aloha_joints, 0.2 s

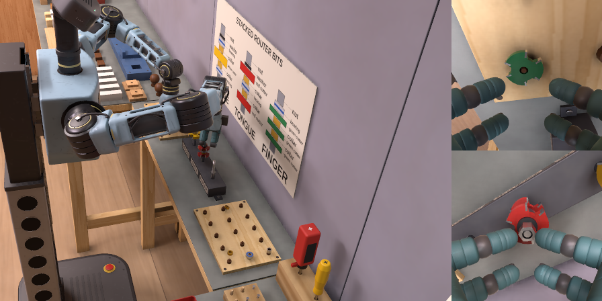R joints 109 18 -113 90 109 -74 3, 476 -36 103, 0 0 -100, 46 89 0, 13, tips 19 -15 109, 19 14 109, -19 14 109, -19 -14 109. L joints 109 61 -123 120 -83 64 46, 401 206 38, -2 -17 -99, 99 -13 0, 33, tips 19 25 109, 19 -25 110, -19 -24 109, -19 24 109. Torso joints 652. Base. Camera 6 -1347 1044, 31 76 -57, 94 -32 9
[1.897, 1.072, -2.151, 2.094, -1.455, 1.115, 0.800, 0.30, 0.019, 0.025, 0.109, 0.019, -0.025, 0.110, -0.019, -0.024, 0.109, -0.019, 0.024, 0.109, 1.903, 0.307, -1.966, 1.565, 1.901, -1.298, 0.055, 0.11, 0.019, -0.015, 0.109, 0.019, 0.014, 0.109, -0.019, 0.014, 0.109, -0.019, -0.014, 0.109, 0.652, 0.000, 0.000, 0.000]

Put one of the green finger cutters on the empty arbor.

[1.898, 1.072, -2.150, 2.095, -1.454, 1.117, 0.800, 0.30, 0.019, 0.025, 0.109, 0.019, -0.025, 0.109, -0.019, -0.024, 0.109, -0.019, 0.024, 0.109, 1.857, 0.285, -1.908, 1.530, 1.861, -1.332, -0.584, 0.12, 0.019, -0.015, 0.109, 0.019, 0.014, 0.109, -0.019, 0.015, 0.109, -0.019, -0.015, 0.109, 0.652, 0.000, 0.000, 0.000]
